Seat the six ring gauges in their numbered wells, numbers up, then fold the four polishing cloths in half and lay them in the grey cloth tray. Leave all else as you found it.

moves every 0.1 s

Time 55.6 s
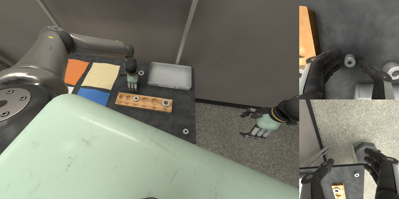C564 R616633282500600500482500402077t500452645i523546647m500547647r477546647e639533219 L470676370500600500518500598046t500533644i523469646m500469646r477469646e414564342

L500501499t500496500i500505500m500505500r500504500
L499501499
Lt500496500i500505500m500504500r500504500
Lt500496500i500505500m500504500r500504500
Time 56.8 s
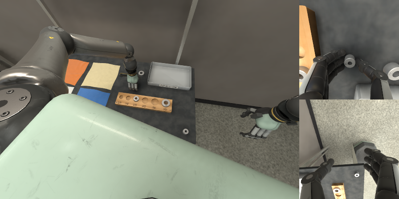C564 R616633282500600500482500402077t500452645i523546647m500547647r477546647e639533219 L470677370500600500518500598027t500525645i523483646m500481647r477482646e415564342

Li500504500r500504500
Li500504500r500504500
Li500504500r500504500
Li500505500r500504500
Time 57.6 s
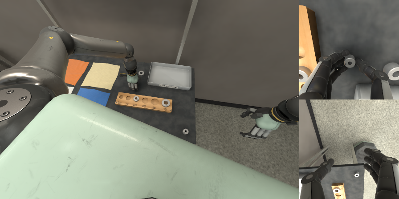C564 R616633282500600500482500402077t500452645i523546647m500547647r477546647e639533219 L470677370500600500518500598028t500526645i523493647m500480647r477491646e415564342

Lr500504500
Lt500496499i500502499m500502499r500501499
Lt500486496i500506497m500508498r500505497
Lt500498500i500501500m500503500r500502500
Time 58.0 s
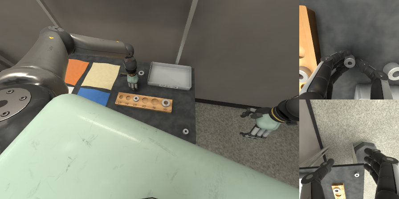C564 R616633282500600500482500402077t500452645i523546647m500547647r477546647e639533219 L470677370500600500518500598024t500523644i523497646m500481646r477495645e415564342

Lt500498500m500502500r500500501
Lt500490497i500504498m500509497r500503499
Lt500479491i500510495m500513495r500509495
Lt500477490i500510495m500514495r500510495
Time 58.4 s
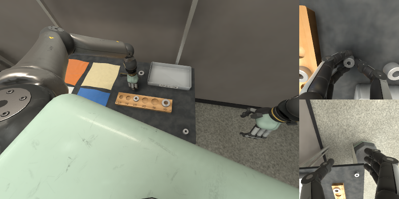C564 R616633282500600500482500402077t500452645i523546647m500547647r477546647e639533219 L470677370500600500518500598022t500520643i523501644m500480647r477499644e415564342

Li500508496m500518494r500508496
Lt500483493i500505498m500522492
L500499499t500486494m500525491
L499498499m500526491r500502500
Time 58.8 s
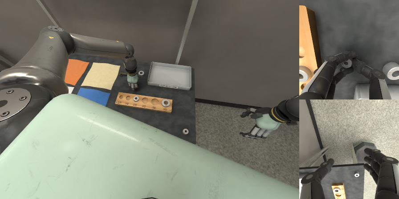C564 R616633282500600500482500402077t500452645i523546647m500547647r477546647e639533219 L470677370500600500518500598021t500515642i523509640m500476648r477506640e415564342

L499495499
L500493499
L500491499
L500490499
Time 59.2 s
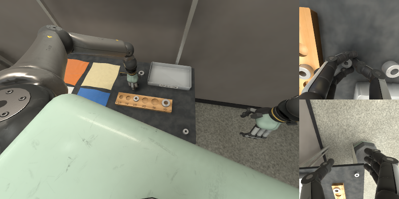C564 R616633282500600500482500402077t500452645i523546647m500547647r477546647e639533218 L470674370500600500518500598021t500515642i523510640m500476648r477508640e414563342

L500490500
L500490499
Lt500486495m500527490
L499497499
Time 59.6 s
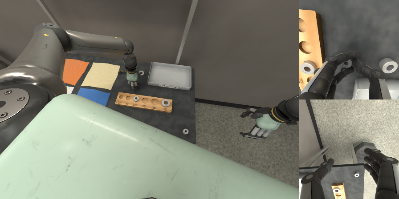C564 R616633282500600500482500402077t500452645i523546647m500547647r477546647e639533218 L471671370500600500518500598021t500515642i523510640m500476648r477508640e413562342

hold
hold
L500494500
L499488499
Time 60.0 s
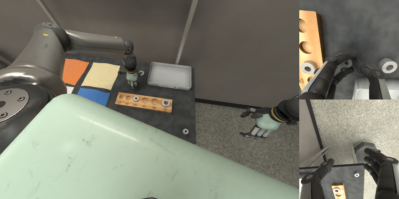C564 R616633282500600500482500402077t500452645i523546647m500547647r477546647e639533218 L470670370500600500518500598022t500516643i523510640m500476648r477508640e413561342

L496481496t500484493i500501500r500501500
L492478491
L485481483
L479487477i500501500m500528489r500501500
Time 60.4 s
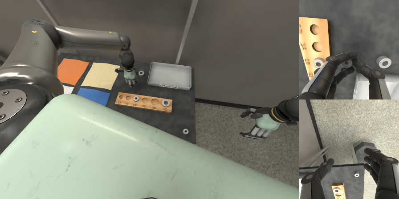C564 R616633282500600500482500402077t500452645i523546647m500547647r477546647e639533218 L467662366500600500518500598021t500515643i523511640m500476648r477509640e406557340

L476493474
L475496473
L474498473
L475500474
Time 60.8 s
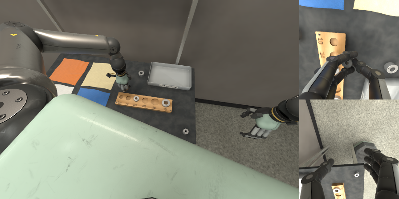C564 R617633283500600500482500402077t500452645i523546647m500547647r477546647e639533219 L456660355500600500518500598021t500516643i523511640m500476648r477509640e394556333

L478503476
L482508480
L488513486
L493515492e501502500
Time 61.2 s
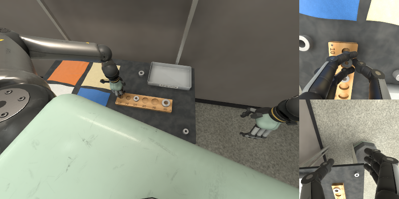C564 R617633283500600500482500402077t500452645i523546647m500547647r477546647e639533219 L448664347500600500518500598021t500515643i523511640m500476648r477509640e387557327

L497513497
L499509499t500485494m500529488
L500504499
L500500499
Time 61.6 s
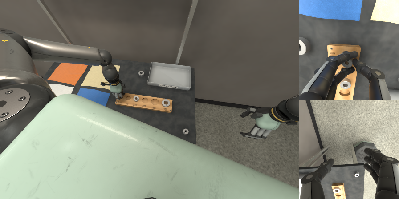C564 R617633283500600500482500402077t500452645i523546647m500547647r477546647e639533219 L448668346500600500518500598021t500516643i523511640m500477648r477509640e387557327

hold
hold
L499500499499500500500
L499500499498500501500
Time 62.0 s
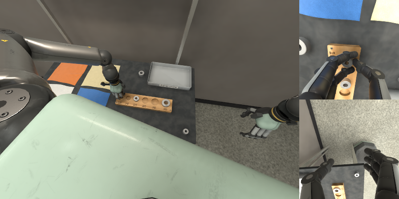C564 R617633283500600500482500402077t500452645i523546647m500547647r477546647e639533219 L447668346500600499518501598021t500516643i523511640m500477648r477509640e388557328

L499501500497500501500
L500501500496500501500
L499501499495500501500
L498501499496500501500
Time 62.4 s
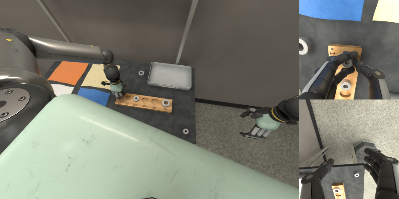C564 R617633283500600500482500402077t500452645i523546647m500547647r477546647e639533219 L447669346498600493518507598021t500516643i523511640m500477648r477509640e390558329

L498501500497500501500
L499500499497500500500
hold
hold
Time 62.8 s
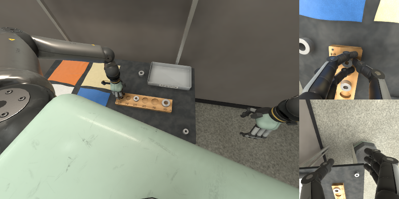C564 R617633283500600500482500402077t500452645i523546647m500547647r477546647e639533219 L447669346498599489517511598021t500516643i523511640m500477648r477509640e391558330

L500501498
L500502498
L499502499
L499502499
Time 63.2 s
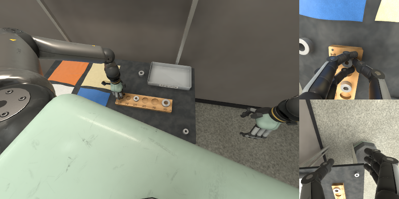C564 R617633283500600500482500402077t500452645i523546647m500547647r477546647e639533219 L447670346498599489517511598021t500516643i523511640m500477648r477509640e391559330

L500503499
L500503499
L500502499
L500502499t500485495i500501500m500530487
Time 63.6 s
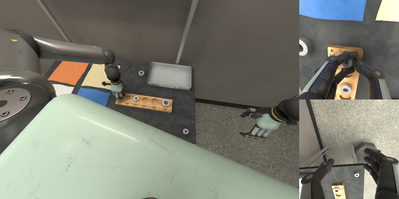C564 R617633283500600500482500402077t500452645i523546647m500547647r477546647e639533219 L447672346498599489517511598021t500516643i523511640m500477648r477509640e392559331

hold
hold
Lt500493498m500516495
L500500499t500500499i500499500m500501500
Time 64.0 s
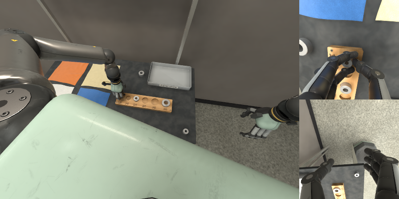C564 R617633283500600500482500402077t500452645i523546647m500547647r477546647e639533219 L447671346498599490517510598022t500516644i523512640m500476648r477509640e392559331

Lt500501500m500499500r500499500
L499500499i500498500
L499499498t500501500i500498500m500500499r500498500
L499498498t500502500i500498500r500498500
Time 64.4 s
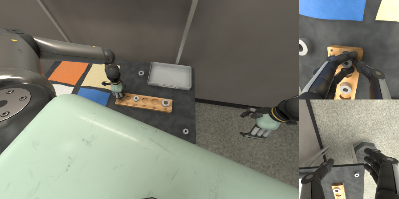C564 R617633283500600500482500402077t500452645i523546647m500547647r477546647e639533219 L447671346498599489517511598025t500517643i523511640m500474648r477508640e391559330

Lt500506500i500494501m500497499r500494501
Lt500512501i500484504m500494499r500484504
Lt500516501i500479505m500492499r500474505
Lt500515501i500470505m500491500r500466505
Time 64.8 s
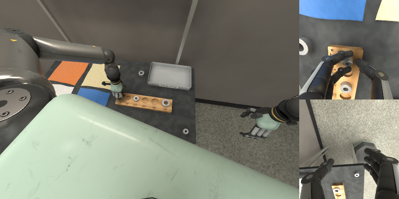C564 R616633283500600500482500402077t500452645i523546647m500547647r477546647e639533219 L447671346498599489517511598040t500527644i523497643m500469647r477497642e391559331

Lt500511501m500492500r500469504
Lt500508501i500480502m500496500r500479502
Lt500508501m500499500r500493501
Lt500503500m500502500
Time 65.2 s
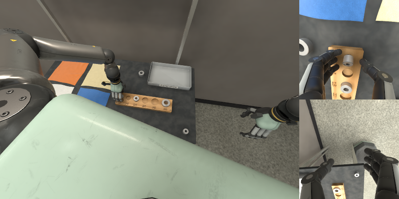C564 R617633283500600500482500402077t500452645i523546647m500547647r477546647e639533219 L447671346498599489517511598057t500537645i523472647m500463647r477467647e391559331

Lm500503500r500502500
Lm500503500
Lm500503500
Lt500499500m500503500
Lm500503500
Lm500503500
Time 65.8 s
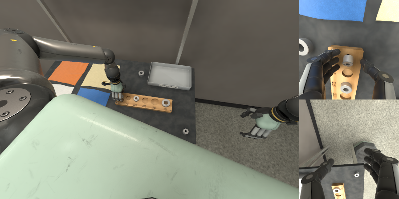C564 R617633283500600500482500402077t500452645i523546647m500547647r477546647e639533219 L447671346498599489517511598053t500538645i523470647m500468647r477468647e391559330

hold
L500498499
L500497499
L500495499
L500493499500500502500t500498500
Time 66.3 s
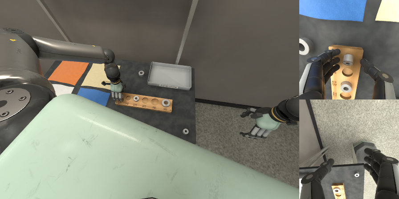C564 R617633283500600500482500402077t500452645i523546647m500547647r477546647e639533219 L447670346498599489517511598051t500537645i523469647m500469647r477468647e391558330

L500492499502501507500
L502492499504501512500t500497500
L503492498505501515500t500497500e532499522
L504492498505501515500t500497500e540494525
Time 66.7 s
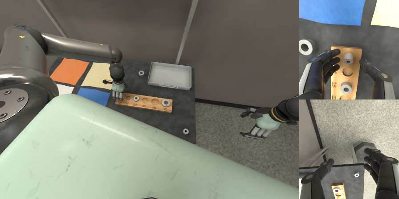C564 R617633283500600500482500402077t500452645i523546647m500547647r477546647e639533219 L447667346482598494517509598049t500535645i523469647m500469647r477468647e399558336

L505492497505501516500e546492526
L505493496505501516500e550494524
L505495497505501514500e551494520
L505497497504501512500e544498514
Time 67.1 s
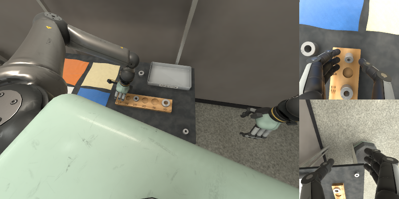C564 R616633282500600500482500402077t500452645i523546647m500547647r477546647e639533219 L449664345461592502517505598047t500534645i523469647m500469647r477468647e419555346

L504498496503501509500e535500509
L502500496502500506500e525498506
Le514498503
hold
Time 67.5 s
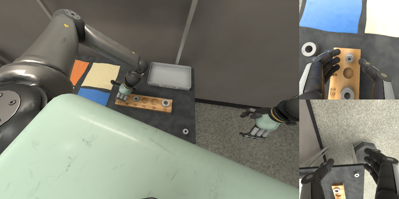C564 R616634282500600500482500402077t500452645i523546647m500547647r477546647e638534219 L450664344452588505517503599047t500533645i523469647m500469647r477468647e430555348

hold
hold
hold
hold
Lt500502501i500495501m500497501r500496501
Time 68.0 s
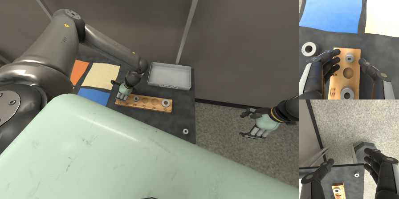C564 R616634282500600500482500402077t500452645i523546647m500547647r477546647e639534219 L450664344452588505517503599047t500533645i523469647m500469647r477468647e430555348

Lt500513504i500480502m500486503r500480502
Lt500526504i500453497m500471503r500452496
Lt500536500i500441486m500464499r500441485
Lt500532496i500451481m500471496r500452481
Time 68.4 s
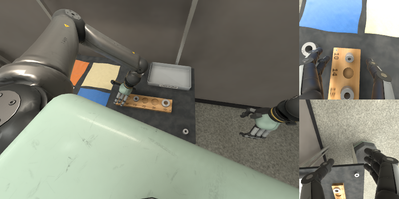C564 R616634282500600500482500402077t500452645i523546647m500547647r477546647e639534219 L450664344452588505517503599107t500561649i523417642m500437650r477416641e430555348

L499499500t500520495i500477488r500477488
Lt500510497i500490493m500493498r500491494
Li500494495r500495497
Lt500502499m500501500r500495496
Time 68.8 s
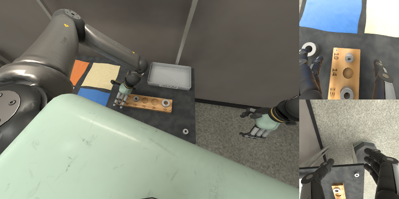C564 R616634282500600500482500402077t500452645i523546647m500547647r477546647e639534219 L450664344452588505517503599126t500575645i523400631m500426646r477399631e430555348

L499500499t500497499m500505500
Lt500493500i500498499m500508500e507495502
L499501499t500491500m500509500
L499501499t500490500m500510500e505496501
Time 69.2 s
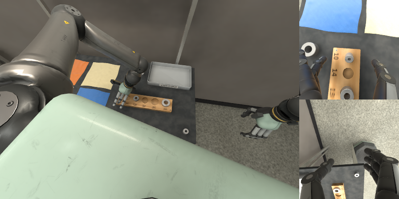C564 R616633283500600500482500402077t500452645i523546647m500547647r477546647e639533218 L450664344452588505517503599114t500567645i523397629m500436647r477397629e431552349

L498502499t500491500m500510500e508496501
L498503499t500492500m500510500e507497501
L498503499t500493500m500511500e506497501
L498503500t500494499m500511500e506497501
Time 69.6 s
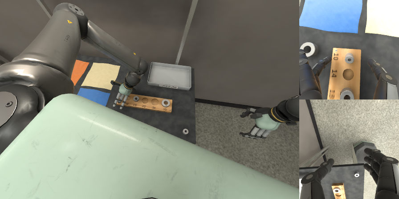C564 R616634282500600500482500402077t500452645i523546647m500547647r477546647e639533219 L449666344452588505517503599091t500558646i523397629m500449647r477397629e434551349

L498504500t500493499m500511500e507498501
L498504499t500493499m500511500e503502500
L498505499t500492500m500511500e502503500
L497505499t500491500m500512500e502503500
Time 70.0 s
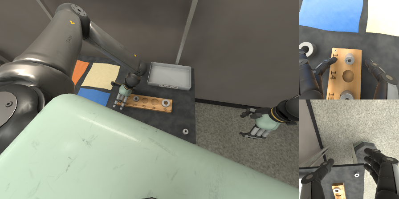C564 R616634282500600500482500402077t500452645i523546647m500547647r477546647e639533219 L449668344452588505517504599071t500550645i523397629m500462647r477397629e435551349

L498505500t500491500m500505500e502504500
L498505500t500491500m500505500e501504500
L498505499t500491500e502504500
L499504499t500491500e503504500
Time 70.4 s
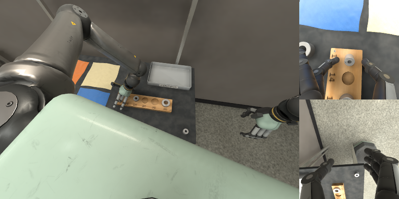C564 R616633283500600500482500402077t500452645i523546647m500547647r477546647e639533218 L448670344452588505517504599055t500540645i523397629m500468647r477397629e436552349

L499503499t500499500m500502500e503503500
L499503499t500493499i500502501m500513497r500503503e501505499
Lt500498500i500501500m500501500r500500501e501502500
Lt500495500i500499499
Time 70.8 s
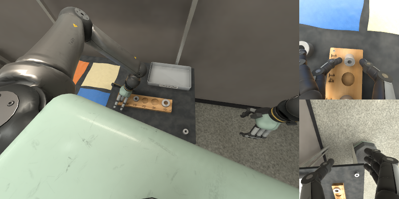C564 R616633282500600500482500402077t500452645i523546647m500547647r477546647e639533219 L448671344452588505517504599045t500536645i523399630m500473646r477398630e436553349

hold
Lt500497500m500497500r500499499
Lt500499500m500501500r500499499
Lt500497500m500505500
Lt500495500
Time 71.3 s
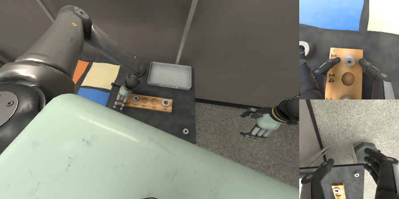C564 R616633282500600500482500402077t500452645i523546647m500547647r477546647e639533219 L448671344452588505517503599044t500533645i523397629m500471647r477399631e436553349

Lt500495500m500505500
Lt500495500m500505500
Lt500495500m500505500
Lt500495500m500505500
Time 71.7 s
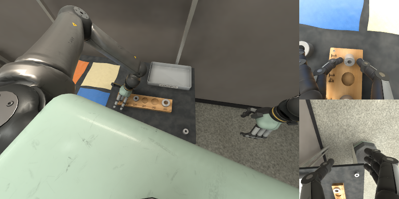C564 R616633282500600500482500402077t500452645i523546647m500547647r477546647e639533218 L448671344452588505517503599033t500528645i523397629m500477647r477399631e436553349

Lt500495500m500505500
Lt500495500m500505500
Lt500495500m500501500
Lt500499499m500503499
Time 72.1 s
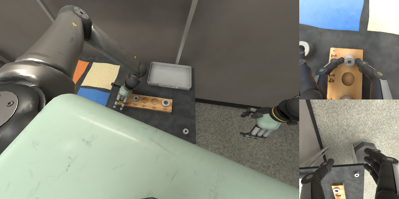C564 R616633283500600500482500402077t500452645i523546647m500547647r477546647e639533219 L448671344452588505517503599025t500523645i523397629m500480647r477399631e436553349

Lt500494498i500503503m500510496r500500499
Lt500490496i500506505m500518493r500503503
Lt500487496i500506505m500521492r500506505
Li500506505r500507505
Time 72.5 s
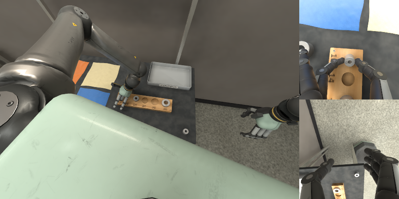C564 R616633282500600500482500402077t500452645i523546647m500547647r477546647e639533218 L448671344452588505517504599023t500523645i523402633m500482646r477403634e436553349

Li500506505r500507505
Li500506505r500506504
Li500507505r500507504
hold
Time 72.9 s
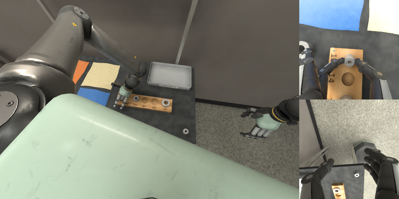C564 R616633282500600500482500402077t500452645i523546647m500547647r477546647e639533218 L448671344452588505517504599022t500522645i523408638m500482646r477411640e436553349

Lr500506503
Li500502501r500506503
Li500502501r500506503
Li500503501r500506503
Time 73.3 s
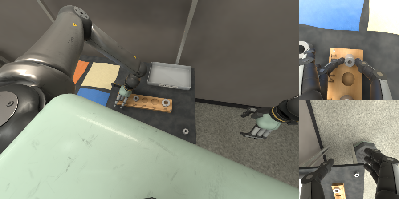C564 R616633282500600500482500402077t500452645i523546647m500547647r477546647e639533219 L448671344452588505517504599022t500522645i523413641m500482646r477418643e436553349

Li500503502
Li500504502
Li500504502
hold
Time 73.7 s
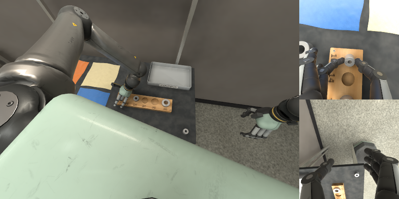C564 R616633282500600500482500402077t500452645i523546647m500547647r477546647e639533219 L448671344452588505517504599022t500522645i523418643m500482646r477422645e436553349

Li500503501
hold
Li500503501
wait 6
L499499500
L499498500
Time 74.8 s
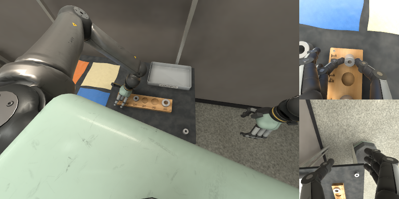C564 R616633283500600500482500402077t500452645i523546647m500547647r477546647e639533219 L448671344452588505517504599022t500522645i523422645m500482646r477422645e436553349

L499496500500500499500
L498496500500500498500
L497496499500500496500
L496496499499500494500
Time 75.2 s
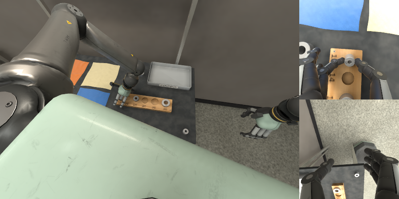C564 R616633282500600500482500402077t500452645i523546647m500547647r477546647e638533218 L448669344456590505517503598022t500522645i523422645m500482646r477422645e432551349

L496496500499500491500
L496496499499500489500e461498490
L496496499499500487500e451501485
L496497499499500486500e448504480
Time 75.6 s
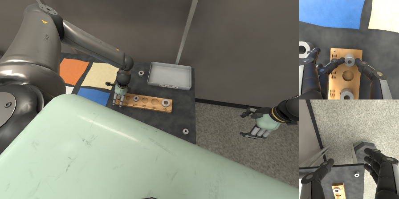C564 R616633282500600500482500402077t500452645i523546647m500547647r477546647e639533218 L447668344472596503517502598022t500522645i523422645m500482646r477422645e415550345

L496498499499500487500e452506478
L497498499499500488500e459505478
L498499499499500489500
L498499500499500491500e474502483
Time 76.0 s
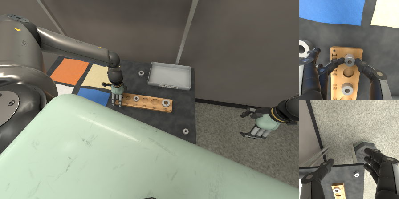C564 R617633283500600500482500402077t500452645i523546647m500547647r477546647e639533219 L447668345490599501518501598022t500522645i523422645m500482646r477422645e397552336

L498499500499500493500
L498500499500500495500
L499499499500500497500
L500499499
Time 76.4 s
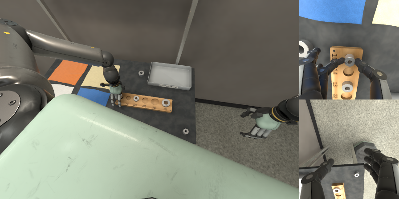C564 R617633283500600500482500402077t500452645i523546647m500547647r477546647e639533219 L446668345496600500518500598022t500522645i523422645m500482646r477422645e391552331

hold
hold
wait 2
L499499498
hold
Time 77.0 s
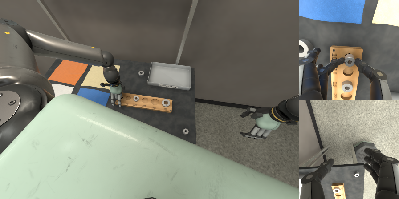C564 R617633283500600500482500402077t500452645i523546647m500547647r477546647e639533219 L446668345496600500518500598022t500522645i523422645m500482646r477422645e391552331

hold
hold
L501500498
L501501498
L501501498
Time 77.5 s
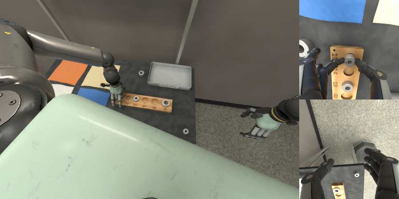C564 R617633283500600500482500402077t500452645i523546647m500547647r477546647e639533219 L447669344496600500518500598022t500522645i523422645m500482646r477422645e391553331

L500501499
hold
hold
hold
L500500499
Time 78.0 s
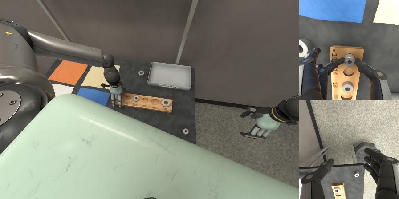C564 R617633283500600500482500402077t500452645i523546647m500547647r477546647e639533219 L447669344496600500518500598022t500522645i523422645m500482646r477422645e392553332

hold
L500501500
L500502500
L499503499
